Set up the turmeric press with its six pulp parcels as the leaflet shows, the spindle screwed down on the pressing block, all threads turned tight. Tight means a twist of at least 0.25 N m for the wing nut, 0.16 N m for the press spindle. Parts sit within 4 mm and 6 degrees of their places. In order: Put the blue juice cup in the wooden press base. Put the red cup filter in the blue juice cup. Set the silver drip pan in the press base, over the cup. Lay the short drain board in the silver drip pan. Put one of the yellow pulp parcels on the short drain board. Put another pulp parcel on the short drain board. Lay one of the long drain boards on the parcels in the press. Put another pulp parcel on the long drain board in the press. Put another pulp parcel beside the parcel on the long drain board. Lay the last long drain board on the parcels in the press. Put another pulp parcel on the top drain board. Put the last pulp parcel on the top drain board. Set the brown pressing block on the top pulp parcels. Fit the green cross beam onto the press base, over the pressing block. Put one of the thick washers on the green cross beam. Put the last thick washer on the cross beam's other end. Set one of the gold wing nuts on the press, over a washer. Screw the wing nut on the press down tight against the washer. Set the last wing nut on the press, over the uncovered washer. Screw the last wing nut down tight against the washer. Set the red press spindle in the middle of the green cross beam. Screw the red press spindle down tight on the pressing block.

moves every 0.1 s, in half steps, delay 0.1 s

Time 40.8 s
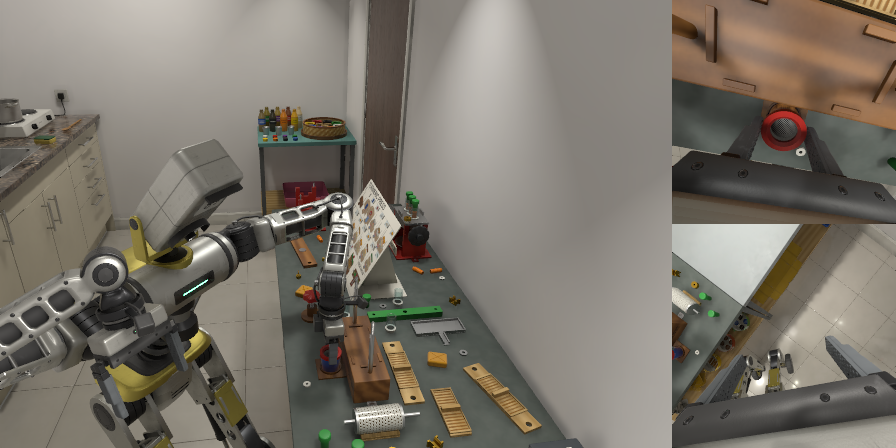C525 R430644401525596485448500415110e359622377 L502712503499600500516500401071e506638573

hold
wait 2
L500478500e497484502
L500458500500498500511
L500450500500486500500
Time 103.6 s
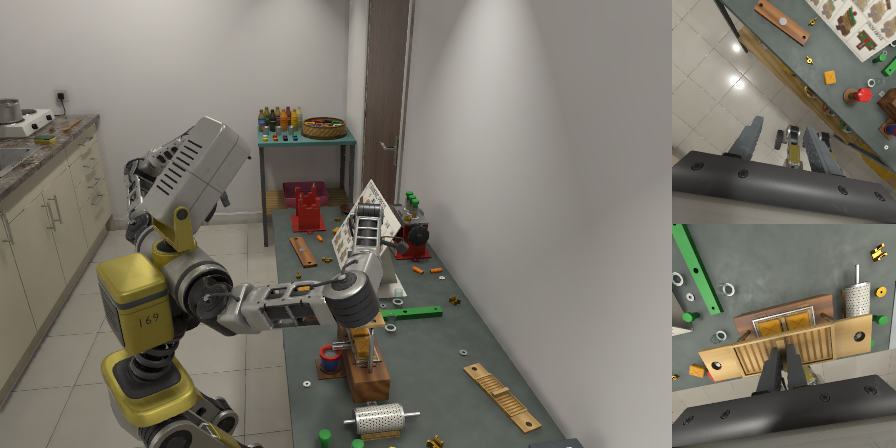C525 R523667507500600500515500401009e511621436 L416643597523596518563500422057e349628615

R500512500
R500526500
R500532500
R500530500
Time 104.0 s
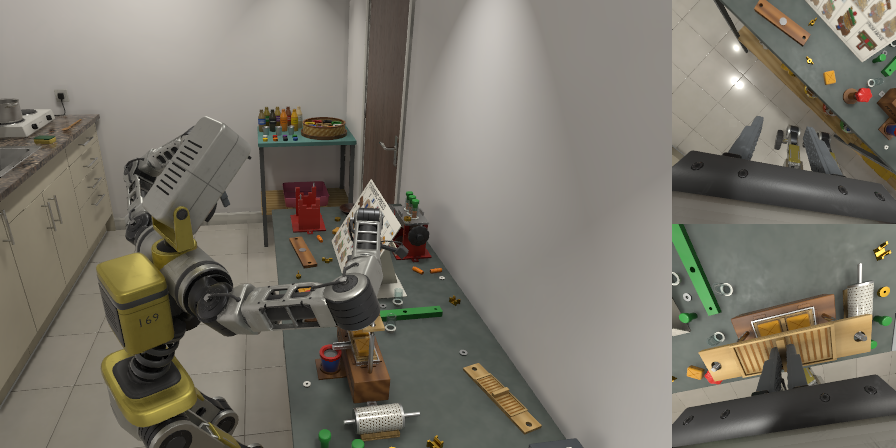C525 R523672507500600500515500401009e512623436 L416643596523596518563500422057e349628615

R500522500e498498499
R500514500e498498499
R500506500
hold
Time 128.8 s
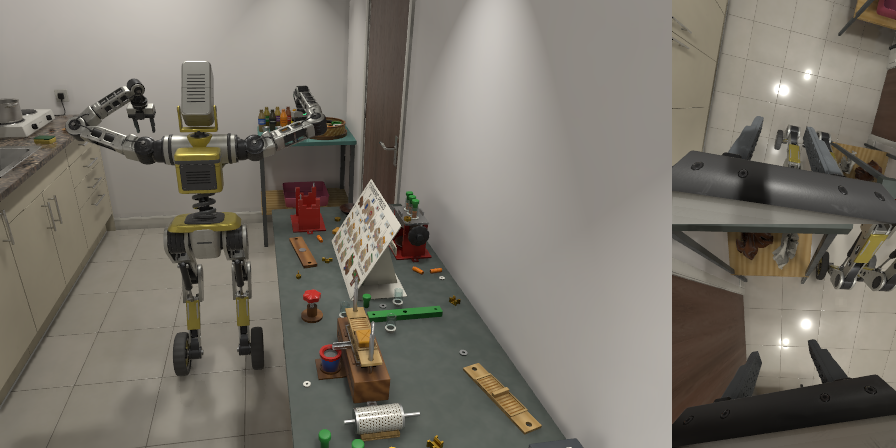C525 R467660842505599488408500461066e483627784 L288643798496596529599500513057e237628750

R502500498 L502500500 B500500456
B500500447
B500500440
B500500434
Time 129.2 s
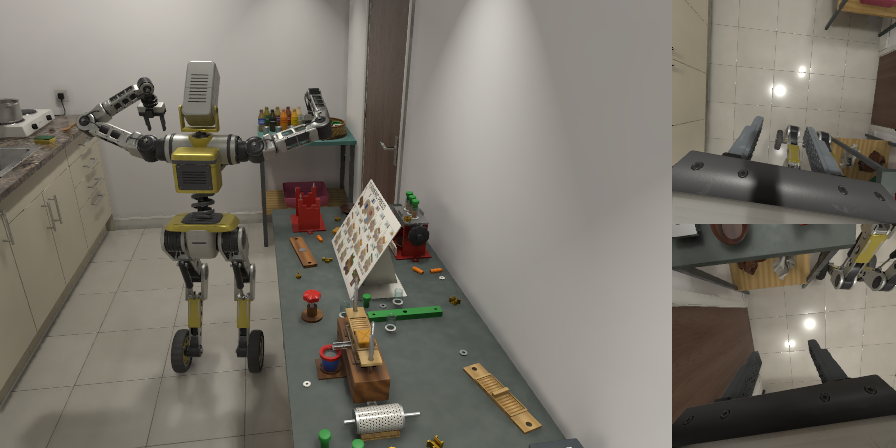C525 R482660826503599488403500474066e489628768 L299643809501596529600500499057e240628766

R500500498 L500500502 B500501429
B500501425
L500500500 B500500423
B500499423
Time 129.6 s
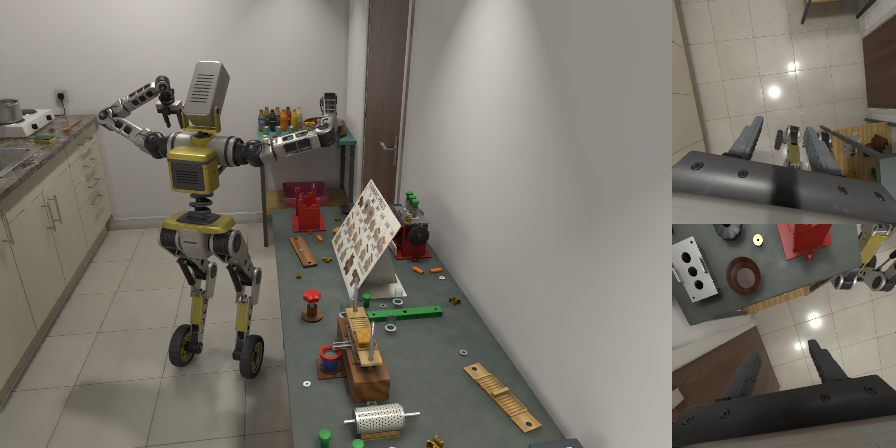C525 R500660798500599488400500497066e494628740 L317643822507596528597500476057e250628793

R502500499 B500500424
B500500426
B500500429
B500500434
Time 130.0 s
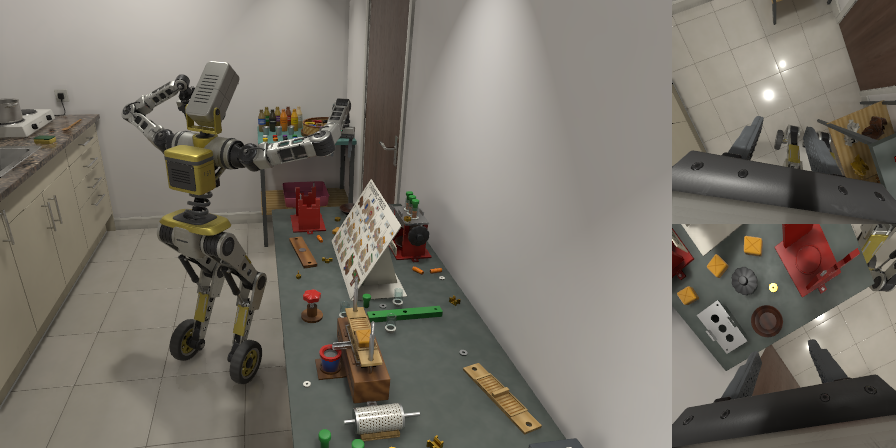C525 R512660760497599488403500523066e490628703 L342643831514596525588500452057e273628823

B500500441
R498500501 B500500449
R499500503 B500500457
B500500466
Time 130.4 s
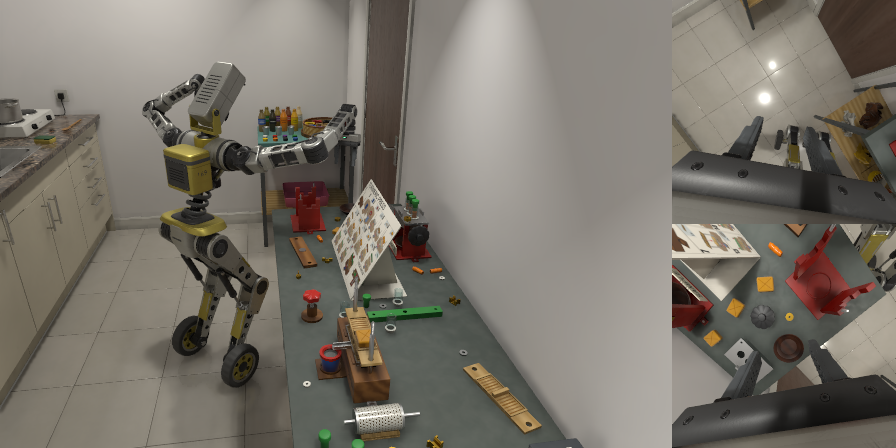C525 R515660736495599489408500538066e484628683 L358643834518596523579500438057e289628837

L497500500 B500500476
R498500501 B500500486
R500500503
R500500503
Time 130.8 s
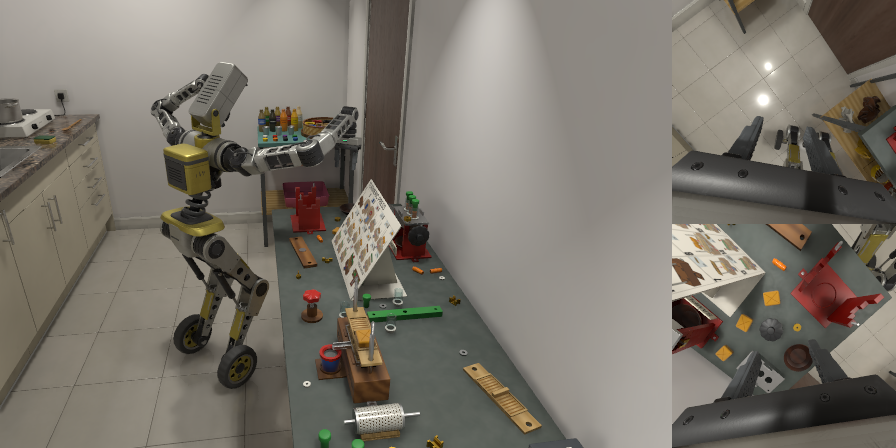C525 R514660729495599489410500543066e481628677 L363643834519596522575500434057e294628841

hold
hold
hold
R509512492498506501500
R520528483498514501500
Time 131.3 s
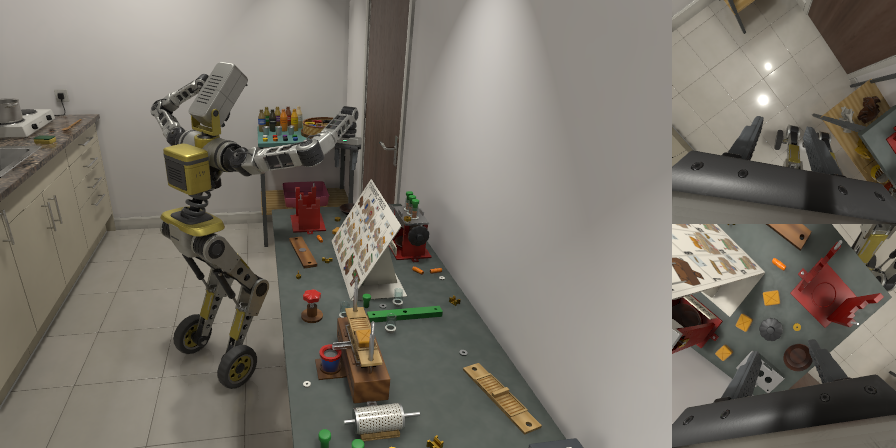C525 R515660729495599489410500543066e481628677 L363643834519596522576500435057e293628841

R530544474498522501500
R538554464496528501500
R543562460494532502500
R545564461495534504500
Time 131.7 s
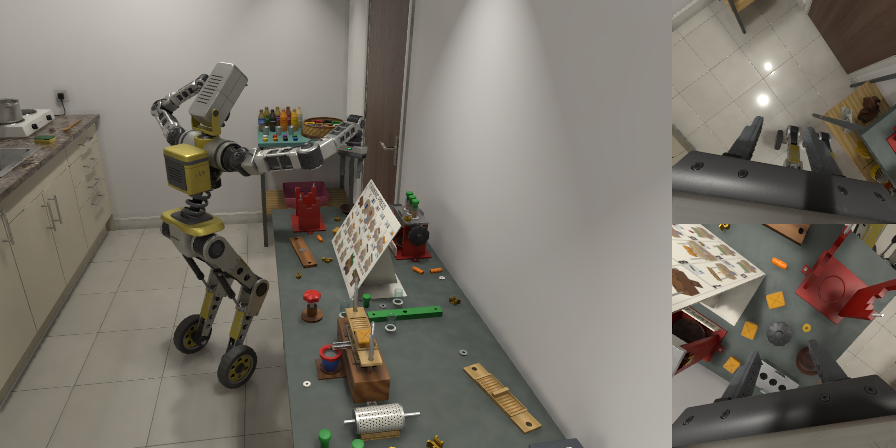C525 R522670723491599487419500559066e482632676 L363643834519596522576500435057e293628841

R545564461497532503500
R544564462497532503500
R544564462495534504500
R544564462495534504500
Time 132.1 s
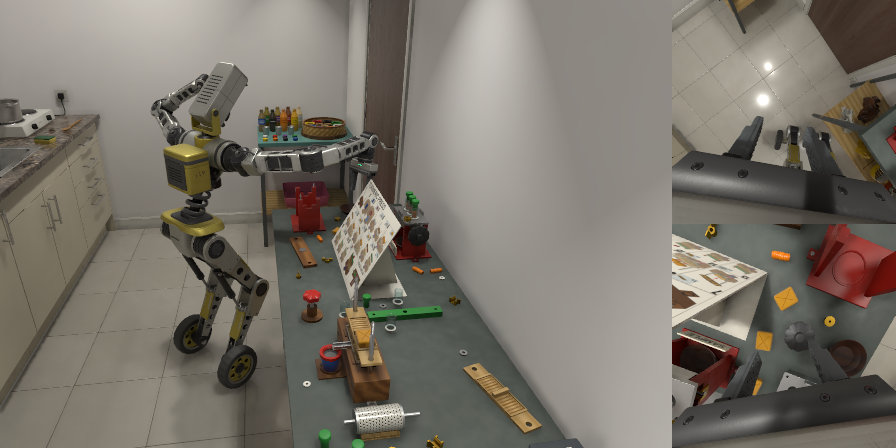C525 R531683715485598488434500575066e483635677 L363643834519596522576500435057e293628841

R541566465497532503500
R538566470498530501500
R525562481500526503500
R511558491500522503500
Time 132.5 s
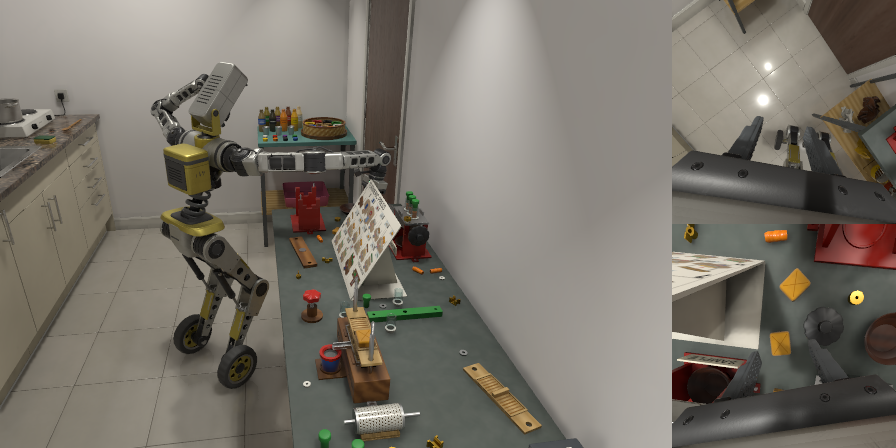C525 R540698707479597490456500590066e485638683 L363643834519596522576500435057e293628841

R503544497498512501500
R502528499
R500514500
hold
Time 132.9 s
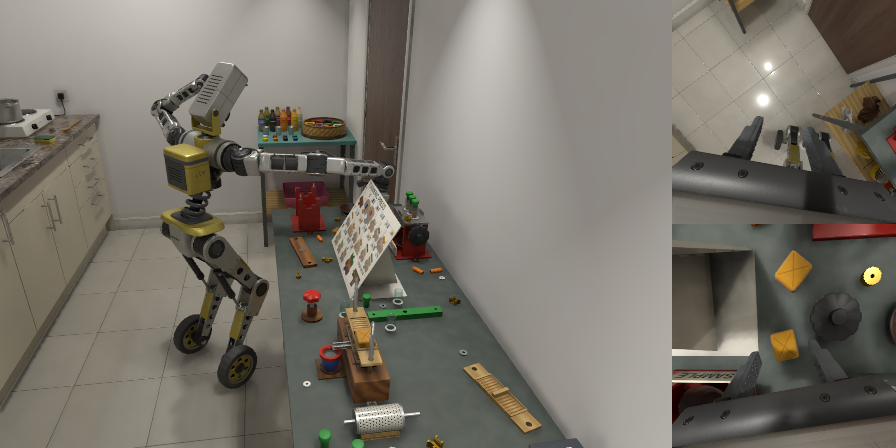C525 R541708706477597491465500594066e487642687 L363643834519596522576500435057e293628841

hold
hold
hold
R499520498
R497540497
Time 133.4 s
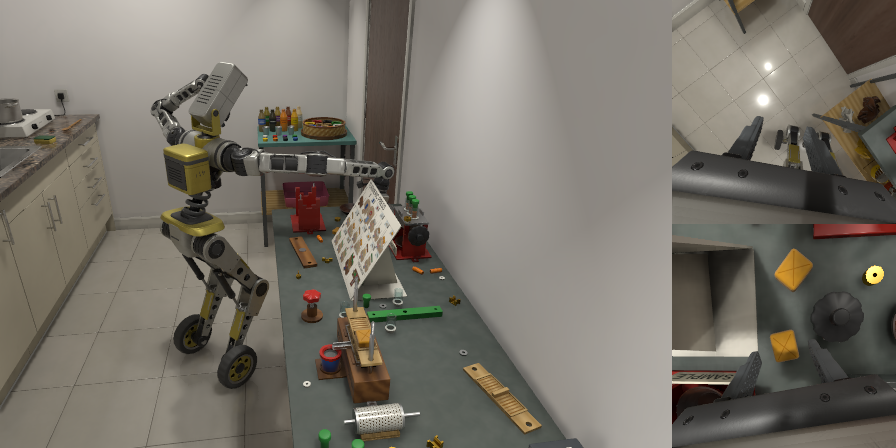C525 R541708706477597491465500594066e487642687 L363643834519596522576500435057e293628841

R499548496
R500546497
R499538498
R500528500
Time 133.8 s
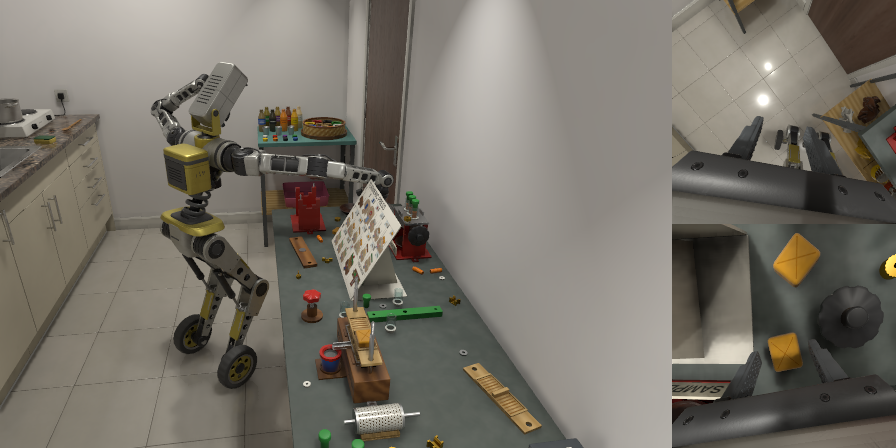C525 R541718705477597491465500594066e487646688 L363643834519596522576500435057e293628841

R500516500
hold
hold
R500498500500498500497
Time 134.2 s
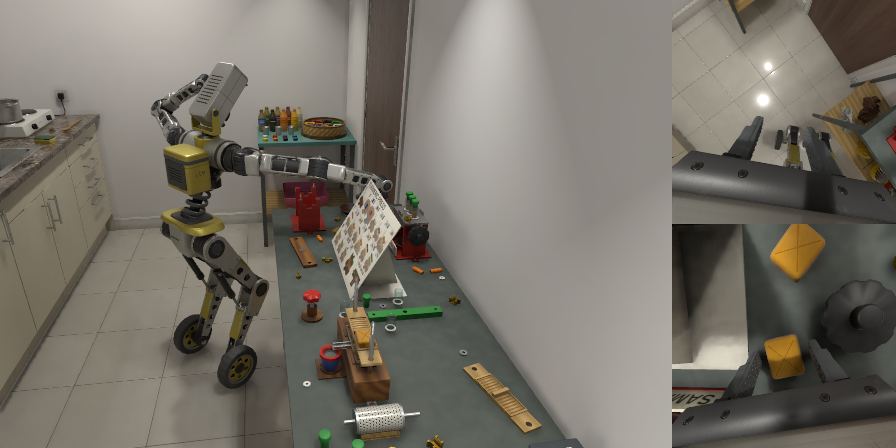C525 R541722705477597491465500594066e488648689 L363643834519596522576500435057e293628841

R500500500500498500496
hold
R500500500500500500497
hold
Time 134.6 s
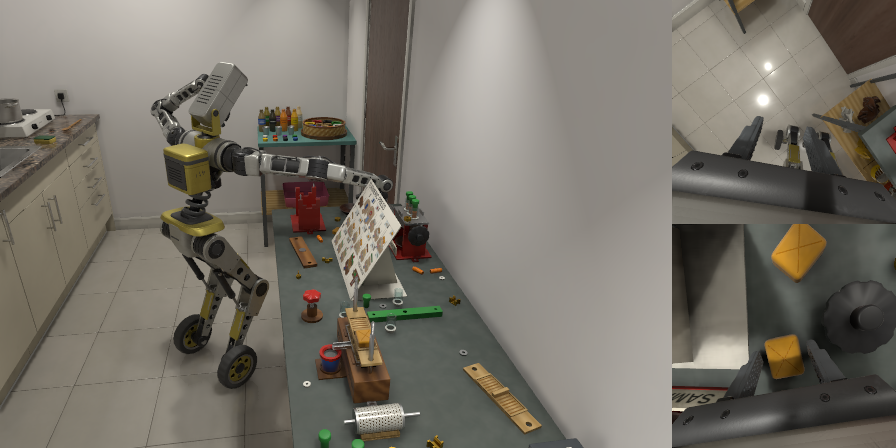C525 R541722705477597491464500593062e488648689 L363643834519596522576500435057e293628841

R500500500500500500497
hold
R500500500500500500497
hold
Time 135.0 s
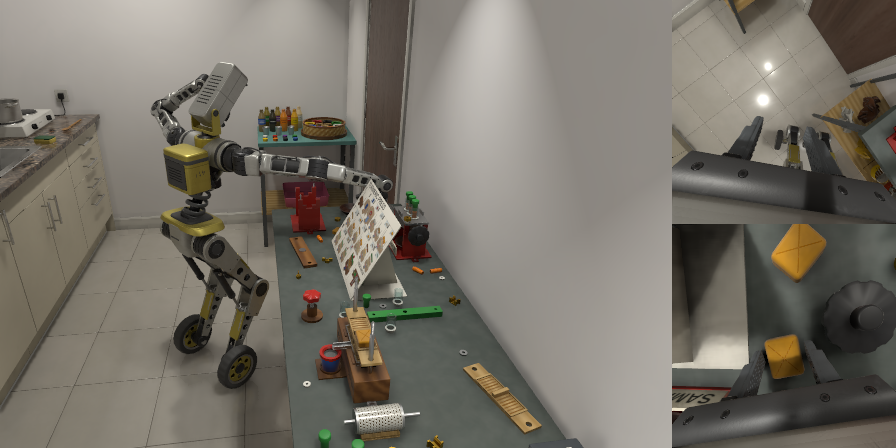C525 R541722705477597491464500593056e488648689 L363643834519596522576500435057e293628841

R500500500500500500497
hold
R500500500500500500497
hold
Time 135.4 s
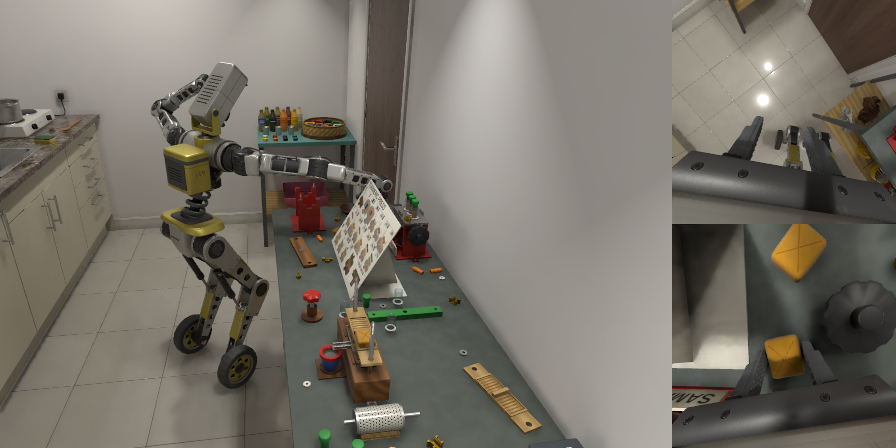C525 R541722705477597491464500593050e488648689 L363643834519596522576500435057e293628841

R500500500500500500497
hold
R500500500500500500497
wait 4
R500482500
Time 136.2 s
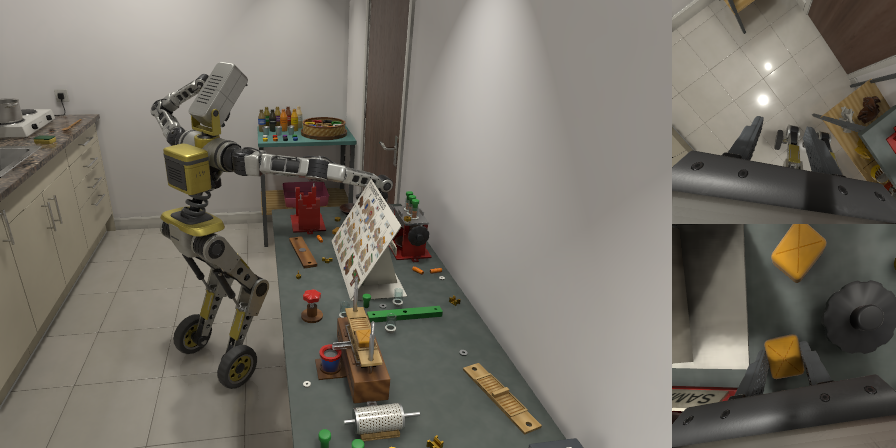C525 R541722705477597491464500593043e488648689 L363643834519596522576500435057e293628841

R500460500
R500434500500494500500
R498416501500488500500
R494410508500484500500
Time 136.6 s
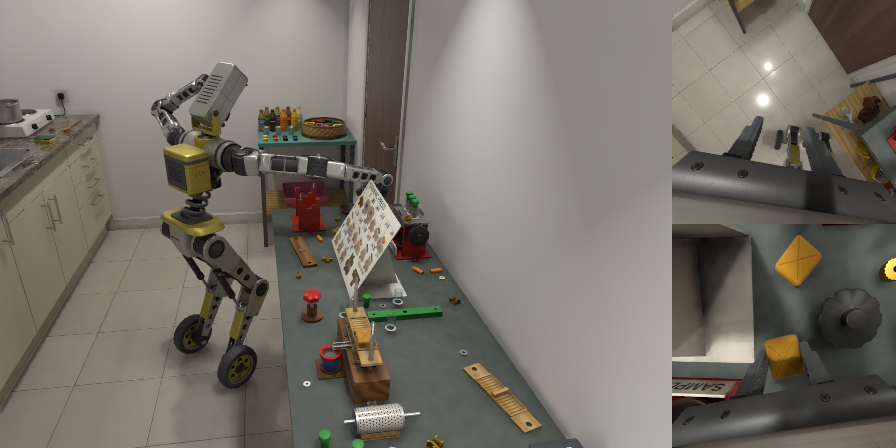C525 R541714705477597491462500592043e487644686 L363643834519596522576500435057e293628841

R486410517500480500500
R477414531500480500500
R469420540498480501500
R465424549498480501500e497472503
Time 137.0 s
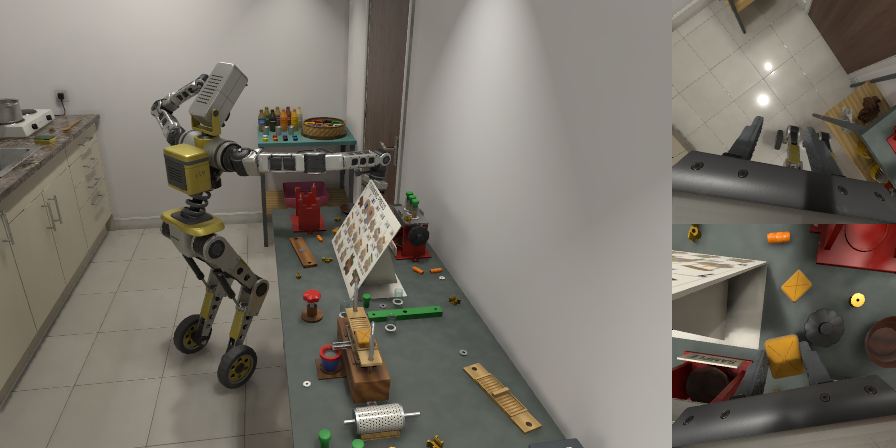C525 R538694709479597488450500586043e485638682 L363643834519596522576500435057e294628841

R462428554500480500500e497470505
R459432554500480500500e498472510
R459434554500482500500e500476516
R459432557500482503500e498470523
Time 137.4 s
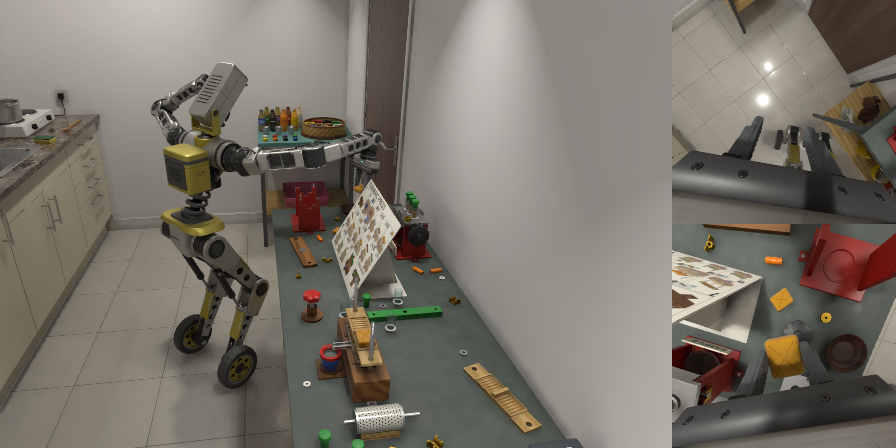C525 R529677720482597484437501577043e484632683 L363643834519596522576500435057e293628841

R459434554500482503500
R464442547500484500500e497466524
R472452538500486500500e493462522
R481466527500490500500e493470517
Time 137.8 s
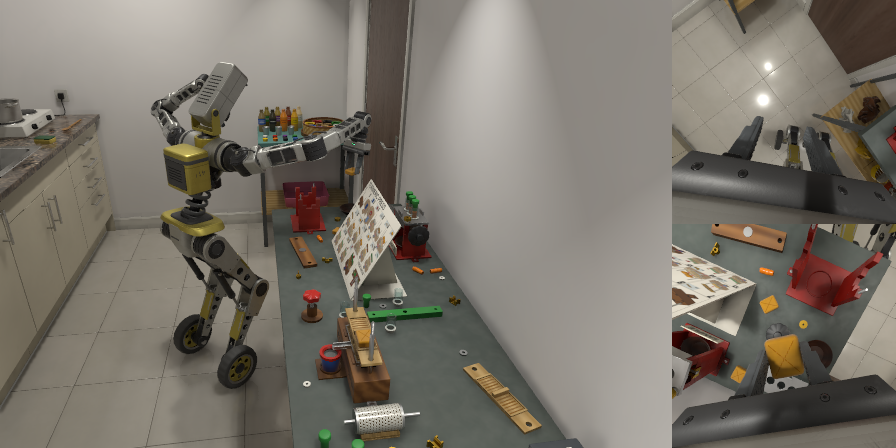C525 R520662733484597482426501567043e484623689 L363643834519596522576500435057e294628841

R489480518e495482510
R495492507501498502500e498488507
Re498496501
hold
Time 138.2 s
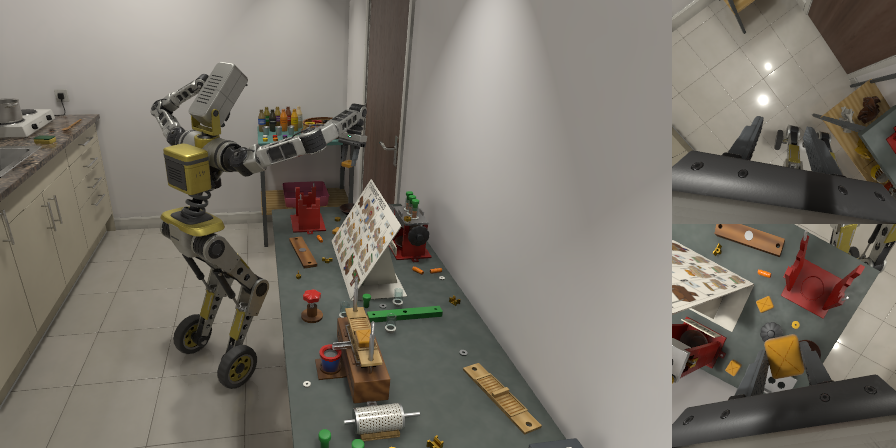C525 R518658736484597481423500564043e483620691 L363643834519596522576500435057e293628841

hold
B500500501
B500500506
B500500515
B500500525
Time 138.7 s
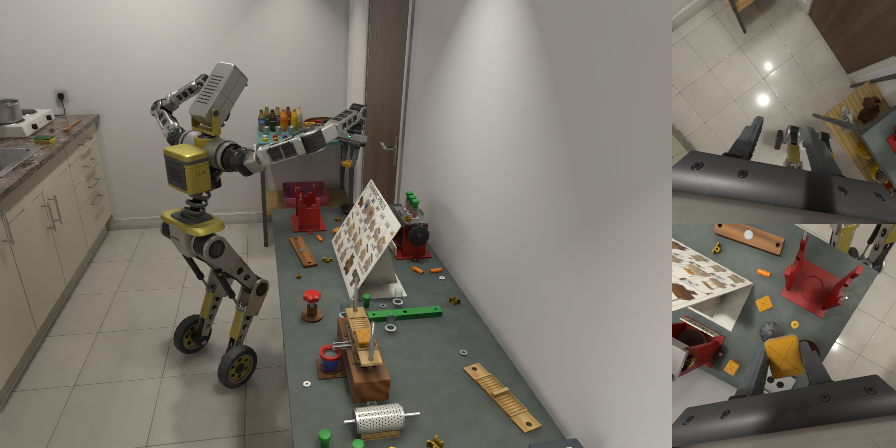C525 R518658738484597481423500563043e484620693 L362643834519596522576500436057e291628839

R500500503 B500500535
L497500500 B500500545
B500500554
R498498501 B500500561
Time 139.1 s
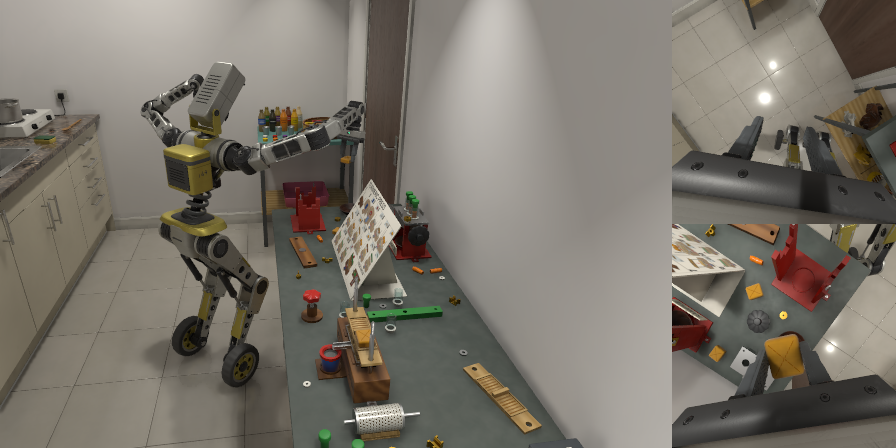C525 R516658756487597480416500554043e488620710 L349643832516596524584500445057e278628828

B500500567
R498500501 B500500571
B500500575
B500500577
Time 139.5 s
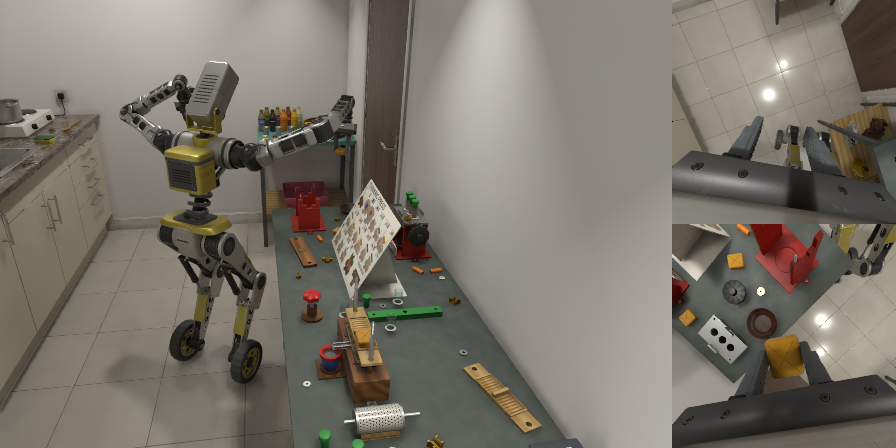C525 R508658788491597477406500535043e490620737 L329643827511596527593500464057e259628807

B500500577
B500500576
B500500574
B500500570
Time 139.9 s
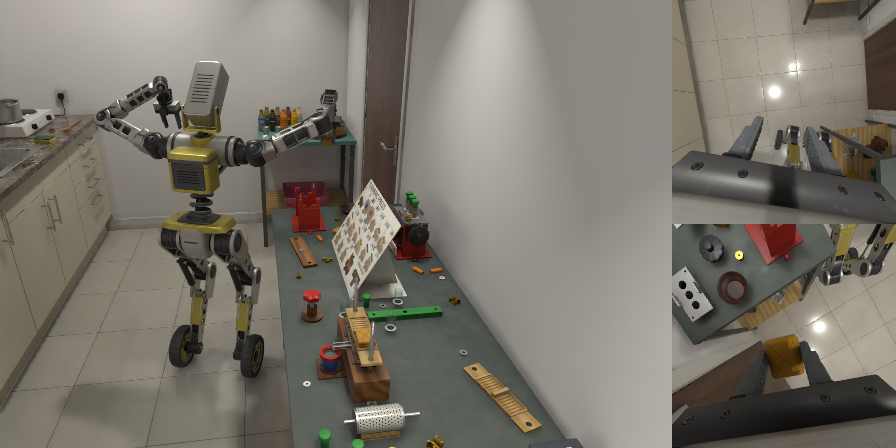C525 R490658820497597476401500511043e486620767 L308643816504596529599500487057e245628780

B500500565
B500500558
B500500550
B500500541
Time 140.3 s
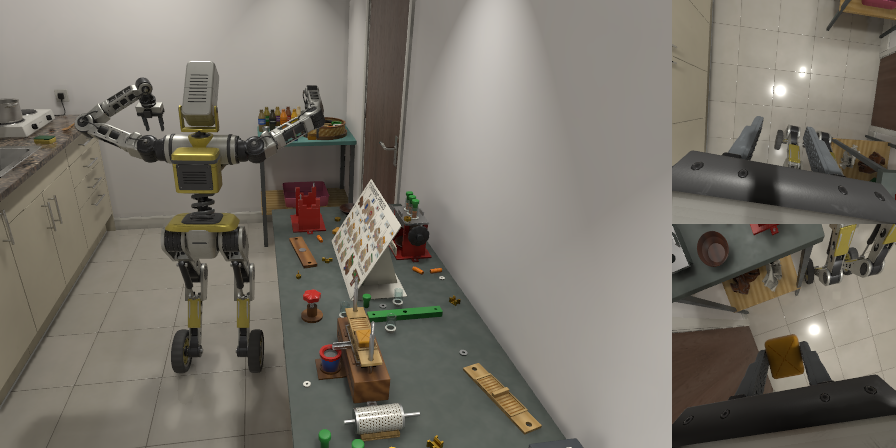C525 R471658843502597476400500492043e478620788 L293643803498596529600500506057e238628757

R502500500 B500500532
B500500522
R502500498 B500500512
L502500502 B499500503
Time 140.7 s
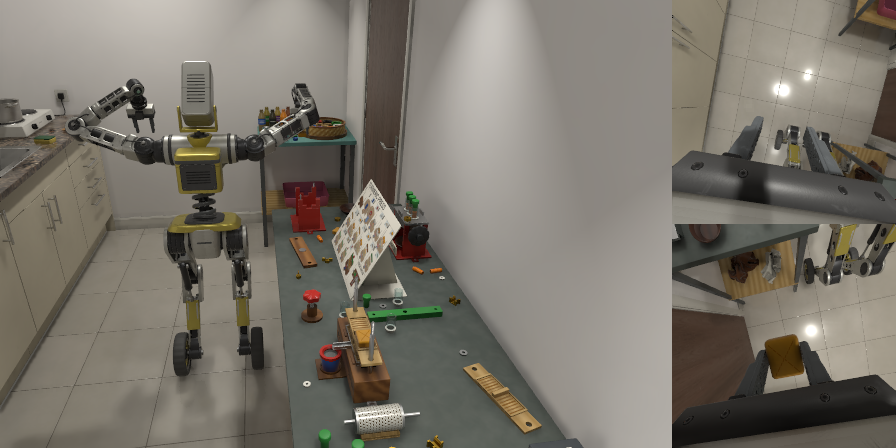C525 R461658852504597476401500483043e473620796 L287643796496596529599500515057e237628747

R502500498 B496500499
B492500499
B488500500
B484500501
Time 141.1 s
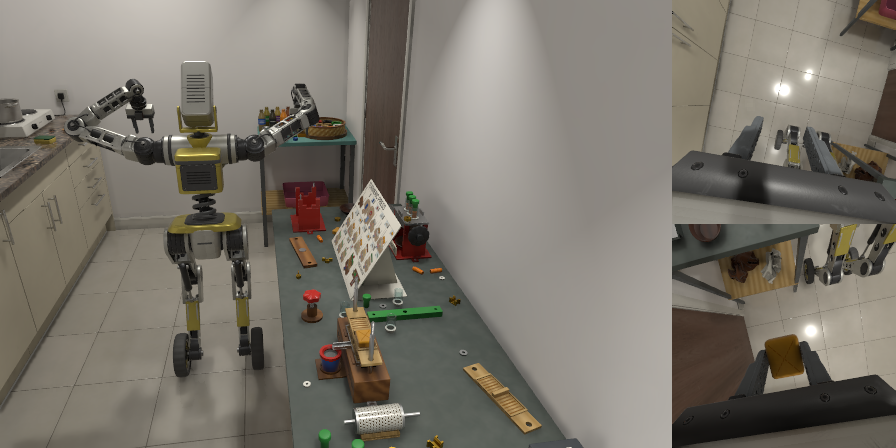C525 R462658850504597476401500483043e474620794 L287643795496596529599500515057e237628746

B480500501
B476500500
B473500500
B469500500
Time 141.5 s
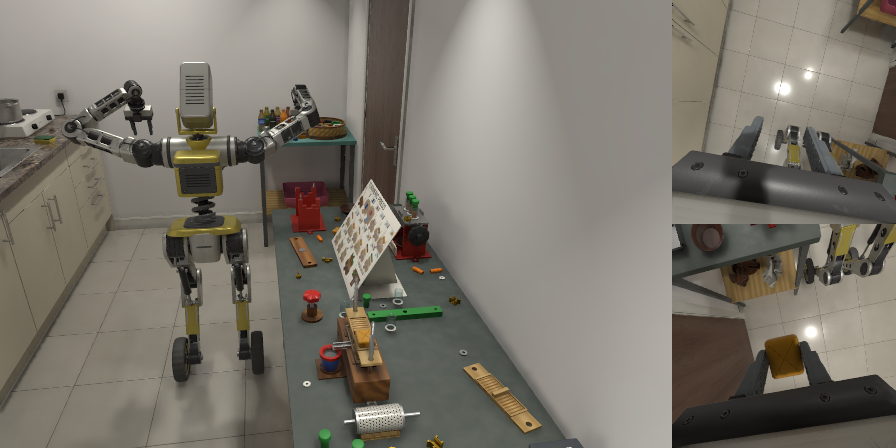C525 R463658840504597476401500483043e476620782 L289643785496596529599500516057e239628735

B465500500
B461500500
B458500500
B455500500
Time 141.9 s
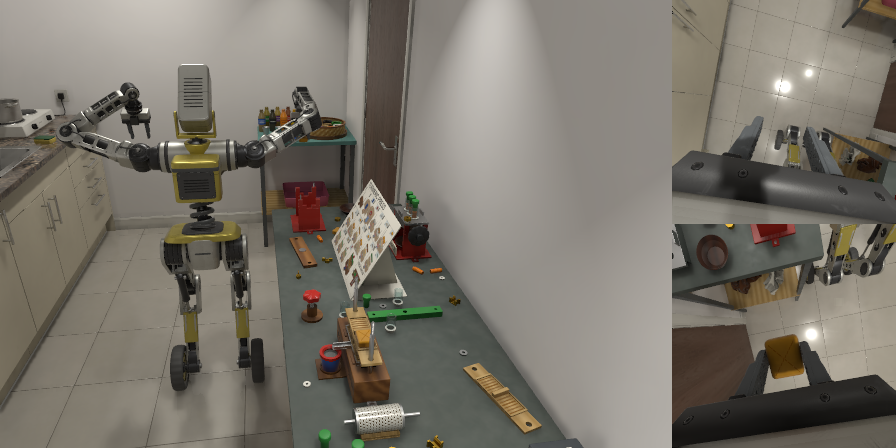C525 R465658826504597476401500483043e478620770 L291643771496596529599500516057e241628723

B452500500
B449500500
B446500500
B443500500
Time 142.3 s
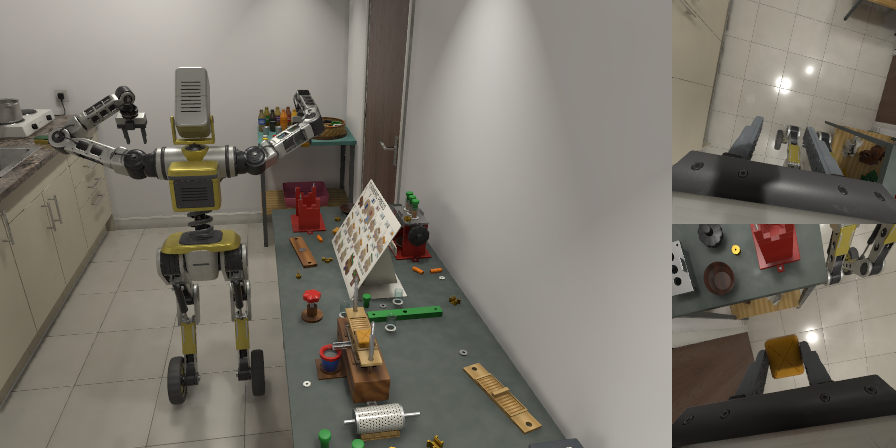C525 R469658802504597476401500483043e482620743 L294643747496596529599500516057e245628695

B441500500
B438500500
B436500500
B434500501
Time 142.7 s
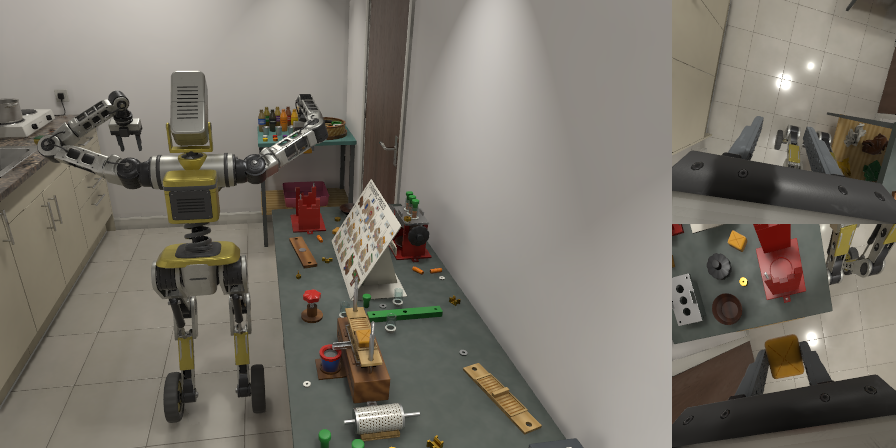C525 R473658776504597476401500483043e486620716 L299643721496596529599500516057e249628668

B433500501
B431500500
B430500500
B428500500
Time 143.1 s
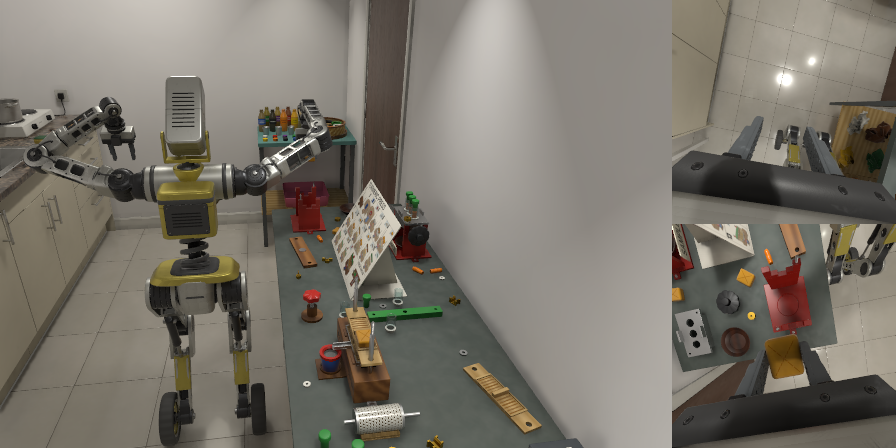C525 R478658746504597476401500483043e491620686 L303643690496596529599500516057e254628638

B427500500
B427500500
B427500500
B426500500
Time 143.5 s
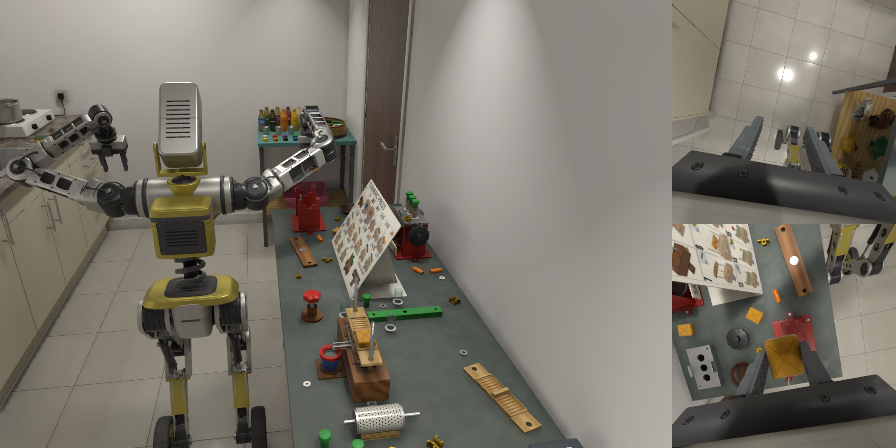C525 R482658717504597476401500483043e495620662 L308643662496596529599500516057e258628613

B426500500
B426500500
B427500500
B427500501
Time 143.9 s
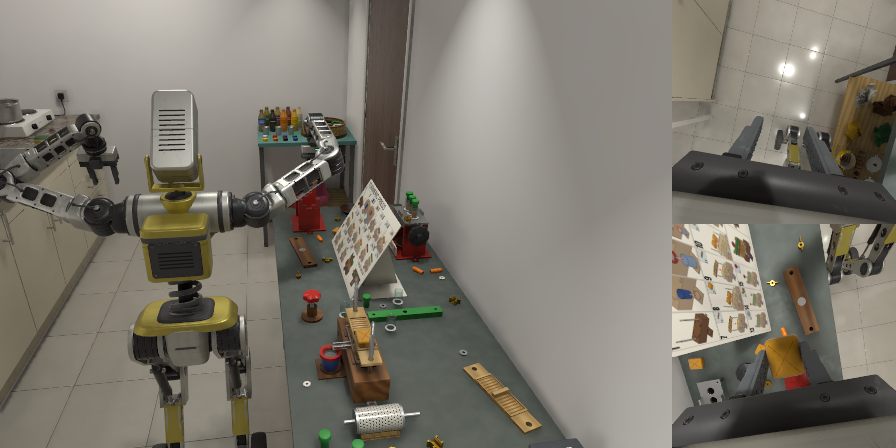C525 R488658681504597476401500483043e501620621 L314643625496596529599500516057e264628573

B428500501
B429500500
B431500500
B432500500
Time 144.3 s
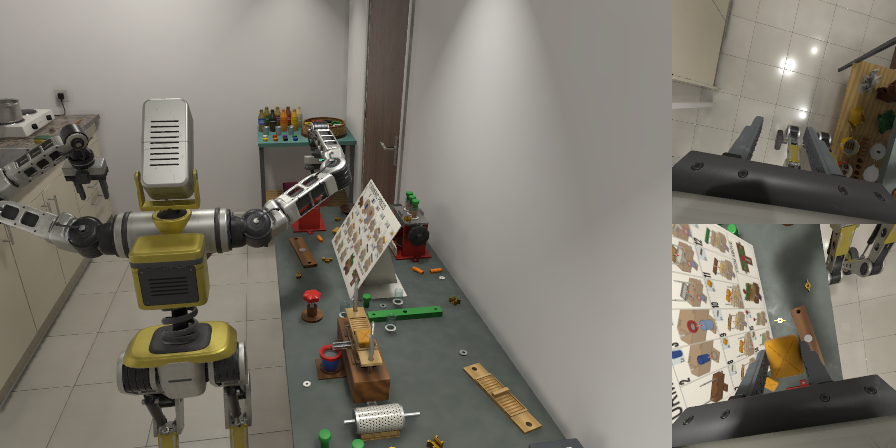C525 R493658649504597476402500483043e506620590 L318643594496596529599500516057e269628541

B434500500
B435500500
B438500500
B440500500
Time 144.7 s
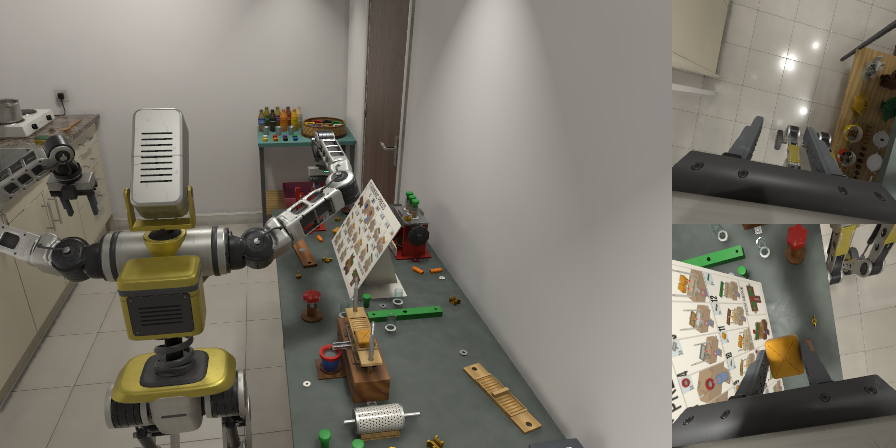C525 R498658620504597476402500483043e511620561 L323643564495596529599500516057e274628512

B442500500
B445500500
B448500500
B451500500
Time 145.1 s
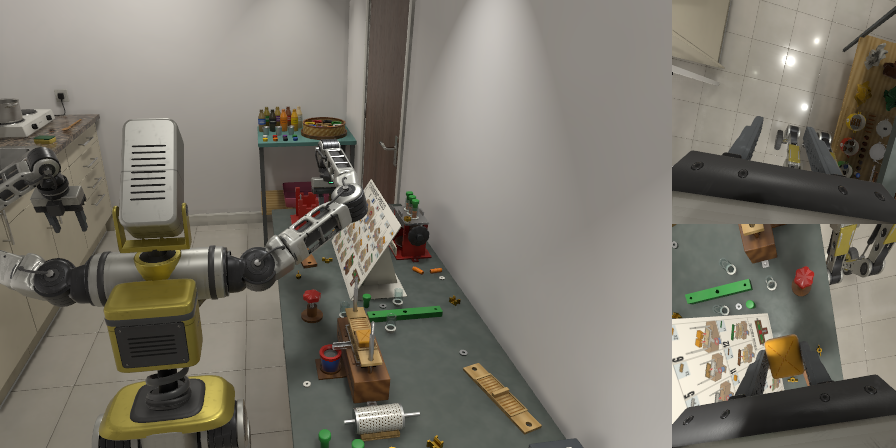C525 R502658595504597476402500483043e514620537 L327643539495596529599500516057e278628488

B454500500
B457500500
B460500501
B464500501
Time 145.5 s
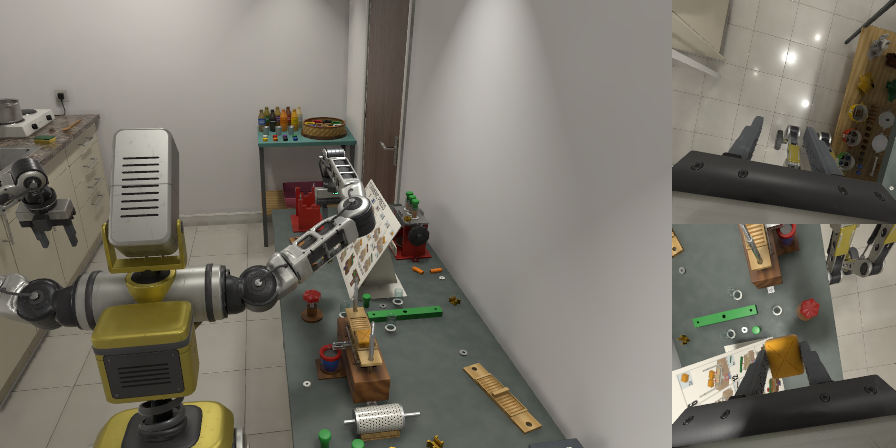C525 R505658575504597476402500483043e517620517 L330643519495596529599500516057e281628468

B468500500
B471500500
B475500500
B479500500
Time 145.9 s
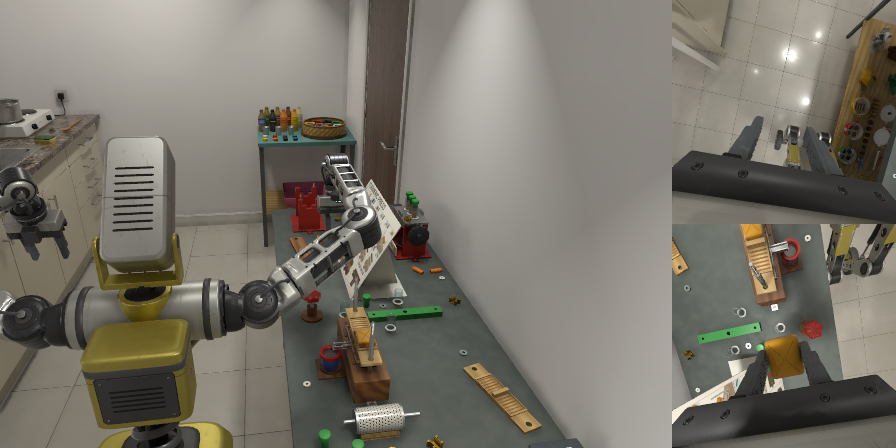C525 R507658563504597476402500483043e519620507 L332643507495596529599500516057e282628458

B483500500
B487500500
B491500500
B495500500
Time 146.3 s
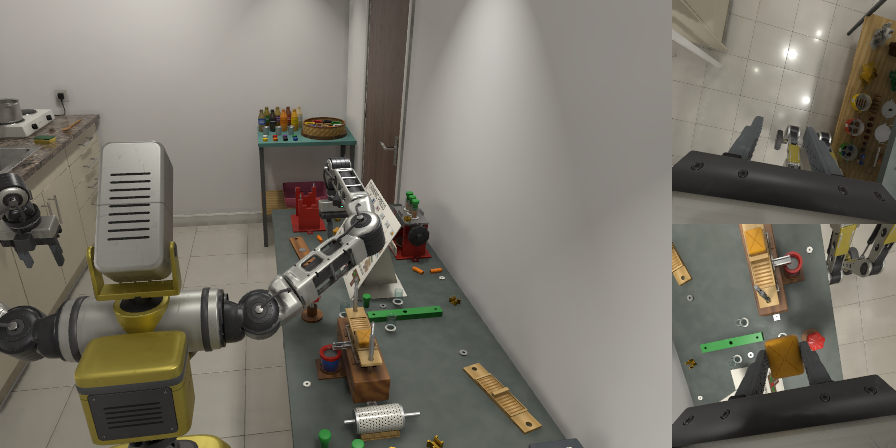C525 R508658555504597476402500483043e520620499 L334643499495596529599500516057e284628450

B498500498
B500500489
B500500475
R502500498 B500500461
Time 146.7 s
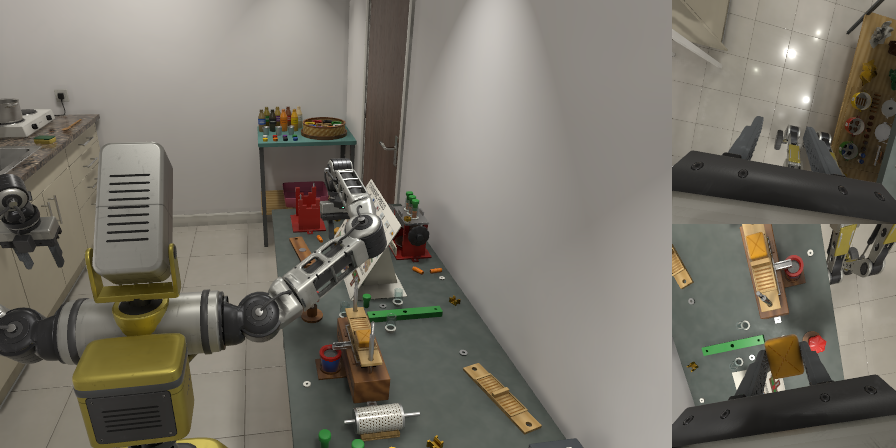C525 R509658552504597476401500484043e521620497 L334643499496596529599500515057e284628451

L502500500 B500500449
B500500440
R502500500 B500500433
L502500500 B500500429
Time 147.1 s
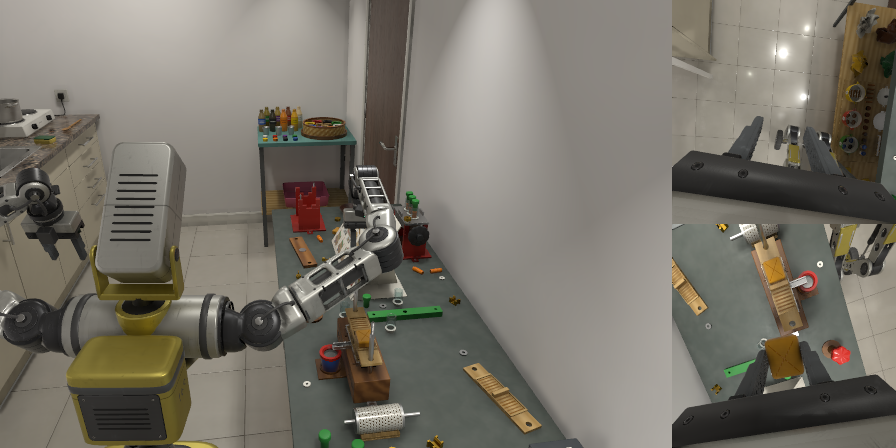C525 R529658533500597476400500501043e532620473 L347643512501596529600500497057e290628476

B500500429
B500500432
B500500438
B500500447
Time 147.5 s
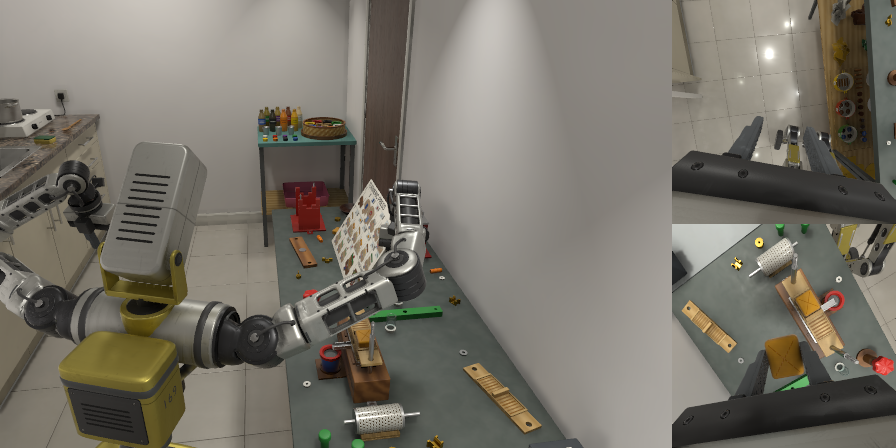C525 R546658509495597476402500520043e536620453 L363643523506596528598500478057e299628496

B500500458
R498498501 L498500501 B500500471
B500500486
R497500503 L496500500
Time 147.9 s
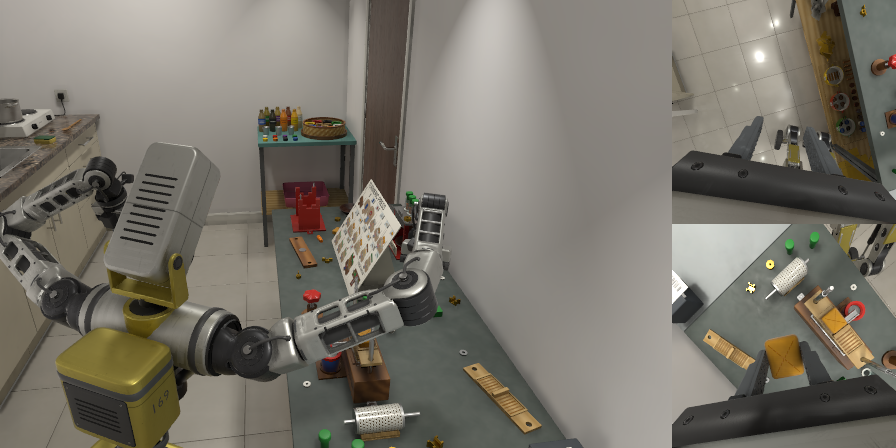C525 R555658491492597477406500534043e538620436 L375643528510596527594500465057e308628511

hold
hold
hold
R498502501
R486510509500494500500
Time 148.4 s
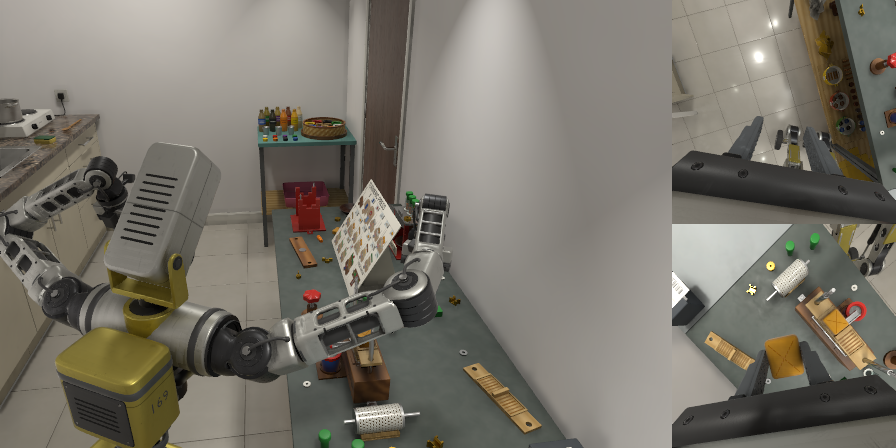C525 R554658490492597477406500534043e538620436 L375643529510596527594500465057e308628511

R472522521500488500500
R455536534500480500500
R441548542500474500500
R434554546500472500500
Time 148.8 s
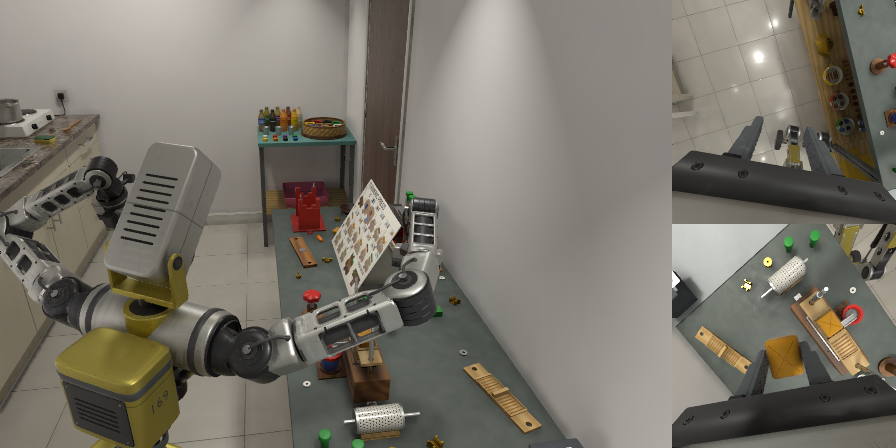C525 R547664496494597476403500523043e537621439 L375643529510596527594500465057e308628511

R431556550500472500500
R431556550500470500500
R433554549501470502500e484498549
R440548544501474502500
